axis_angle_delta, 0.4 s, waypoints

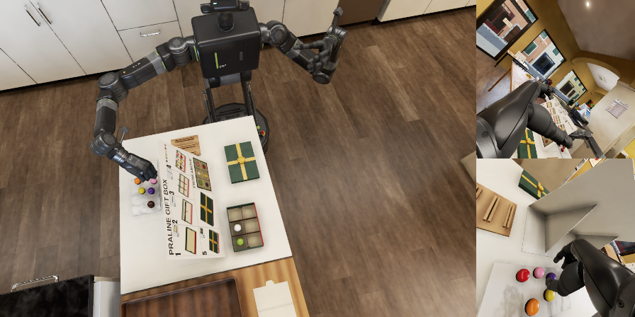R 550 -452 929, 18 -3 -98, 47 88 6, 23, tips 15 21 124, 15 73 126, 6 44 74, -10 41 65, -21 39 59. L 358 225 1232, 9 -99 5, -96 -10 -25, 96, tips 15 12 123, 21 -106 124, 4 -106 125, -13 -107 122, -28 -104 102. Base. Camera 1043 -142 1940, -43 6 -90, 22 98 -4

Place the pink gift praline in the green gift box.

right position: -0.1 0.1 -5.2; rotation: 0.32 0.77 0.55 5.2; gripper: 2.3; thumb: 0.0 0.0 0.0; index: 0.0 0.0 0.0; middle: 0.0 0.0 -0.1; ring: 0.0 0.0 0.0; little: 0.0 0.0 0.0
left position: 0.0 0.0 0.0; rotation: -0.98 -0.15 -0.13 0.2
base: 0.0 0.0 0.0
